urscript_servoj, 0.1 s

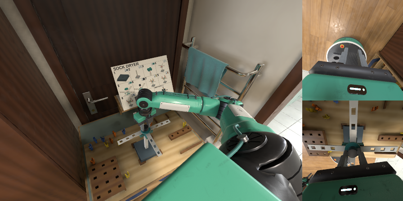R joints 40 55 -51 114 64 -95 47, 496 -303 1059, 0 1 -100, 3 -100 -1, 31. L joints -50 -4 27 99 -157 53 -123, 4 401 704, 0 0 -100, 100 3 0, 30. Torso joints 859. Base. Head -38 42. Camera 117 -52 1658, 59 -46 -66, -61 -79 0
servoj([0.6936, 0.9577, -0.8943, 1.9884, 1.1177, -1.6566, 0.8166]) # right
rq_move(183) # right
servoj([-0.8761, -0.0615, 0.4669, 1.7196, -2.7408, 0.9282, -2.1466]) # left
rq_move(186) # left
set_torso([0.859])
set_base([0.000, 0.000, 0.0000])
set_head([-0.6560, 0.7252])

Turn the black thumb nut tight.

servoj([0.6375, 0.9393, -0.8225, 1.9911, 1.0947, -1.6773, 1.2836]) # right
rq_move(200) # right
set_base([0.000, 0.000, -0.0001])
set_head([-0.6547, 0.7263])
